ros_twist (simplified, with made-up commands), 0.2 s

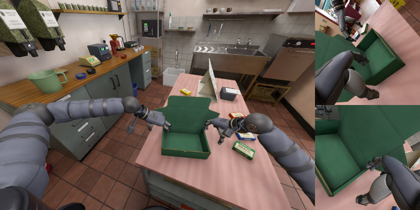R 518 -191 122, -1 -1 -100, 82 57 -1, 80, tips 15 -1 124, 24 94 125, 7 94 125, -10 40 66, -21 39 60. L 482 91 129, 22 -6 -97, -11 99 -9, 79, tips 15 0 125, 24 -94 126, 6 -94 125, -10 -41 66, -22 -39 59. Base. Camera 133 19 597, 75 17 -64, 23 -97 0

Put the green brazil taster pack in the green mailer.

right_twist: {linear: {x: 0.009, y: -0.123, z: -0.001}, angular: {x: -0.03, y: -0.01, z: -0.73}}
right_gripper: {position: 0.080}
right_thumb: {thumb_x: 0.000, thumb_y: 0.000, thumb_z: 0.000}
right_index: {index_x: 0.000, index_y: 0.000, index_z: 0.000}
right_middle: {middle_x: 0.000, middle_y: 0.000, middle_z: 0.000}
right_ring: {ring_x: 0.000, ring_y: 0.000, ring_z: 0.000}
right_little: {little_x: 0.000, little_y: 0.000, little_z: 0.000}
left_twist: {linear: {x: 0.000, y: 0.000, z: 0.000}, angular: {x: 0.00, y: 0.00, z: 0.00}}
left_gripper: {position: 0.079}
left_thumb: {thumb_x: 0.000, thumb_y: 0.000, thumb_z: 0.000}
left_index: {index_x: 0.000, index_y: 0.000, index_z: 0.000}
left_middle: {middle_x: 0.000, middle_y: 0.000, middle_z: 0.000}
left_ring: {ring_x: 0.000, ring_y: 0.000, ring_z: 0.000}
left_little: {little_x: 0.000, little_y: 0.000, little_z: 0.000}
cmd_vel: {linear: {x: 0.000, y: 0.000}, angular: {z: 0.00}}
